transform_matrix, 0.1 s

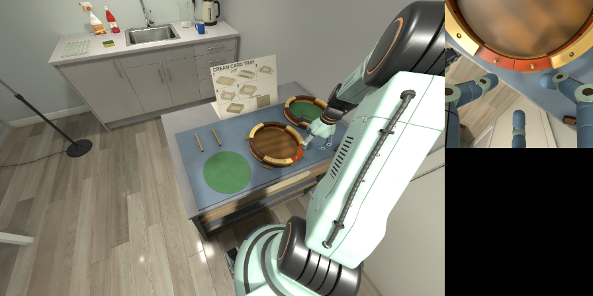R 308 -359 122, 0 1 -100, 16 -99 -1, 59, tips 0 -38 147, 32 19 146, -32 19 147. Base. Head -22 53. Camera 38 183 696, 56 -23 -80, -37 -93 0
matrix: 0.987 0.163 0.001 0.308 0.163 -0.986 0.014 -0.359 0.003 -0.013 -1.000 0.122; gripper: 0.059; thumb: 0.000 -0.038 0.147; index: 0.032 0.019 0.146; middle: -0.032 0.019 0.147
base: 0.000 0.000 0.000
head: -0.384 0.925

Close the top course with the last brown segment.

matrix: 0.972 -0.234 0.001 0.303 -0.234 -0.972 0.005 -0.421 -0.001 -0.005 -1.000 0.121; index: 0.032 0.019 0.147
